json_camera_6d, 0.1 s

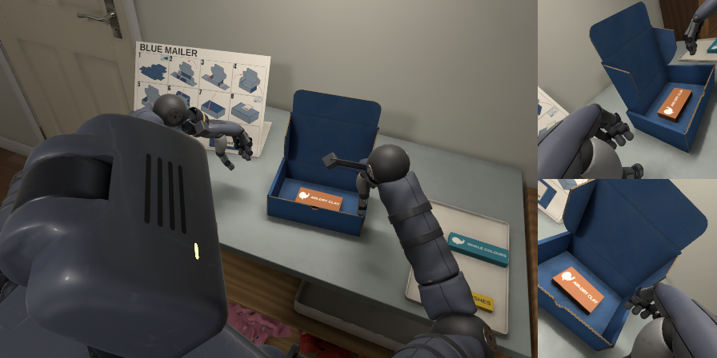R 215 40 916, -1 72 70, 18 -68 71, 72, tips 15 3 125, 21 90 126, 4 90 126, -12 90 122, -28 92 108. L -77 -48 1006, 26 78 58, -78 52 -36, 33, tips 15 -23 125, 20 -71 126, 4 -71 125, -13 -71 121, -28 -74 110. Base. Camera 1601, 1 -72 -69
{"right": {"position": [0.215, 0.040, 0.916], "rotation": [-0.983, -0.136, 0.123, 0.183, -0.684, 0.706], "gripper": 0.072, "thumb": [0.015, 0.003, 0.125], "index": [0.021, 0.090, 0.126], "middle": [0.004, 0.090, 0.126], "ring": [-0.012, 0.090, 0.122], "little": [-0.028, 0.092, 0.108]}, "left": {"position": [-0.077, -0.048, 1.006], "rotation": [0.576, 0.357, -0.735, -0.777, 0.520, -0.356], "gripper": 0.033, "thumb": [0.015, -0.023, 0.125], "index": [0.020, -0.071, 0.126], "middle": [0.004, -0.071, 0.125], "ring": [-0.013, -0.071, 0.121], "little": [-0.028, -0.074, 0.110]}, "base": [0.000, 0.000, 0.000]}

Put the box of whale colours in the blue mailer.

{"right": {"position": [0.268, 0.052, 0.909], "rotation": [-0.976, -0.164, 0.144, 0.217, -0.674, 0.706], "gripper": 0.072, "thumb": [0.015, 0.003, 0.125], "index": [0.021, 0.090, 0.126], "middle": [0.004, 0.090, 0.126], "ring": [-0.012, 0.090, 0.122], "little": [-0.028, 0.092, 0.108]}, "left": {"position": [-0.077, -0.048, 1.006], "rotation": [0.576, 0.358, -0.735, -0.777, 0.519, -0.356], "gripper": 0.033, "thumb": [0.015, -0.023, 0.124], "index": [0.020, -0.071, 0.126], "middle": [0.004, -0.071, 0.125], "ring": [-0.013, -0.072, 0.121], "little": [-0.028, -0.074, 0.110]}, "base": [0.000, 0.000, 0.000]}
